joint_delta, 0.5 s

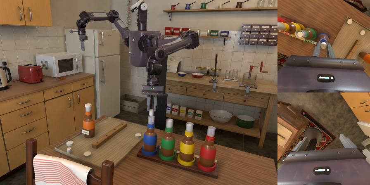R joints -26 143 29 92 -79 45 123, 488 -337 495, 0 0 -100, 0 -100 0, 110. L joints 74 124 -88 109 -66 -7 -41, 227 638 269, 12 23 -97, 89 -45 0, 21. Torso joints 845. Base. Camera 613 1502 646, -33 -90 -29, -94 33 3

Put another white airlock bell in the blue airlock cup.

L494485468482538493494497 B500500500
